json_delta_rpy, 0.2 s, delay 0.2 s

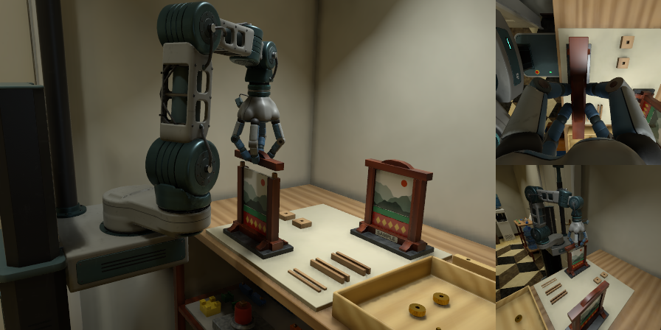R 397 -8 260, 0 1 -100, 71 -71 -1, 36, tips 0 -27 156, 28 0 156, 0 28 156, -27 0 156. Camera -208 -904 482, 53 82 -22, 84 -54 1

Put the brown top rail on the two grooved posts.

{"arm": {"position": {"x": 0.5, "y": 0.0, "z": -5.5}, "rotation": {"roll": -0.6, "pitch": -0.5, "yaw": 0.0}, "grip": 0.13}}
